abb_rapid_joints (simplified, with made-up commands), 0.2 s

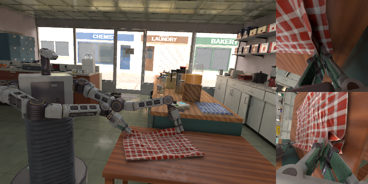R joints 78 -23 -95 65 -151 53 158, 533 434 789, 63 54 -56, -42 -37 -83, 2. L joints 57 37 24 42 10 -80 -153, 687 780 786, 47 14 -87, -84 38 -40, 2. Torso joints 158. Camera 1437 -129 1295, -80 56 -21, 56 83 5
T_ROB_R: MoveAbsJ [77.7,-23.0,-95.4,64.8,-151.2,53.2,158.2], v10, fine, tool0;
T_ROB_R: g_MoveTo 1.9;
T_ROB_L: MoveAbsJ [57.4,36.6,23.8,42.3,10.5,-79.9,-153.0], v10, fine, tool0;
T_ROB_L: g_MoveTo 1.9;
Set_torso [158.1];

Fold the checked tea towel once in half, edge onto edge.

T_ROB_R: MoveAbsJ [77.7,-23.0,-95.4,64.8,-151.1,53.2,158.1], v10, fine, tool0;
T_ROB_R: g_MoveTo 0.2;
T_ROB_L: MoveAbsJ [57.7,36.6,23.7,42.1,10.4,-80.0,-153.0], v10, fine, tool0;
T_ROB_L: g_MoveTo 24.0;
